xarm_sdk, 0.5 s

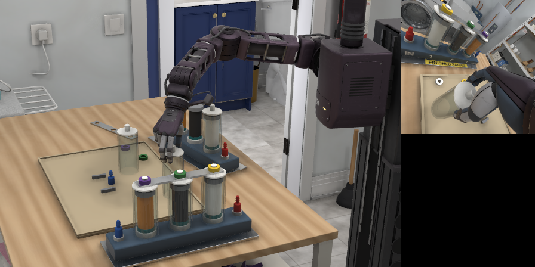R 567 131 130, 0 0 -100, 53 85 0, 51, tips 12 8 104, 21 71 105, 5 71 105, -8 34 49, -18 34 44. Base. Camera 755 1713 847, -15 -91 -38, -99 16 1
arm.set_servo_cartesian([567.1, 131.4, 129.9, -180.0, -0.1, 148.2])
arm.set_gripper_position(536)
arm.move_thumb(12.2, 7.5, 104.4)
arm.move_index(20.7, 70.7, 105.3)
arm.move_middle(5.2, 71.3, 105.2)
arm.move_ring(-8.3, 34.2, 49.1)
arm.move_little(-18.0, 34.0, 43.7)
base.move(0.0, 0.0, 0.0)

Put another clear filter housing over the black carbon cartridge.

arm.set_servo_cartesian([539.2, 53.1, 200.2, -180.1, -0.1, 152.4])
arm.set_gripper_position(381)
arm.move_thumb(13.7, 31.2, 101.0)
arm.move_index(19.0, 58.7, 104.3)
arm.move_middle(5.2, 58.6, 103.1)
arm.move_ring(-8.3, 35.9, 46.9)
arm.move_little(-17.9, 34.6, 43.1)
